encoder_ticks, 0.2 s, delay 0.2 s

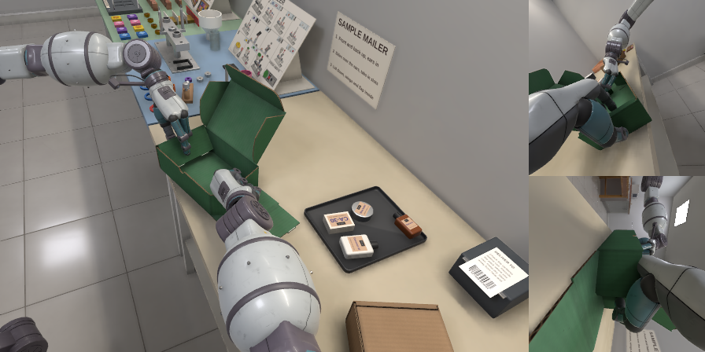R joints 113 62 -95 121 33 -10 -17, 744 -96 38, 83 22 -51, -16 97 16, 0, tips 21 47 133, 28 65 135, 9 56 78. L joints 104 56 -68 103 118 -59 -56, 699 133 50, 3 -27 -96, 1 96 -27, 16, tips 28 -36 154, 26 -93 156, 7 -51 78. Torso joints 274. Base. Camera 285 -591 690, 53 51 -68, 73 -68 6
3337,2751,969,3422,2419,1932,1851,0,21,47,133,28,65,135,9,56,78,3227,2681,1271,3221,3393,1372,1415,16,28,-36,154,26,-93,156,7,-51,78,274,0,0,2048

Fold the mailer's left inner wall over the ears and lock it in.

3260,2750,1034,3417,2352,1936,1855,0,27,64,123,32,49,124,9,56,79,3215,2674,1263,3207,3393,1371,1407,10,29,-43,153,27,-91,156,9,-49,85,273,0,0,2048
